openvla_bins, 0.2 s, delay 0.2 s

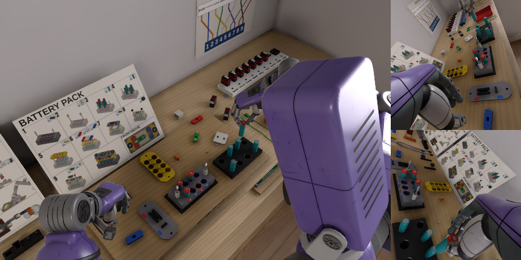R 162 -29 1001, -3 68 74, -100 -7 2, 10, tips 15 33 124, 24 59 125, 6 59 125, -10 43 56. L -195 213 757, -3 68 73, -30 69 -65, 19, tips 15 -30 124, 24 -63 125, 6 -64 125, -10 -40 66. Base. Camera 889, 3 -68 -73

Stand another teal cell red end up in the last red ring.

103 147 106 128 120 119 0 128 128 128 128 128 128 128 128 128 128 128 128 128 128 128 128 128 128 51 128 128 128 128 128 128 128 128 128 128 128 128 128 128 128
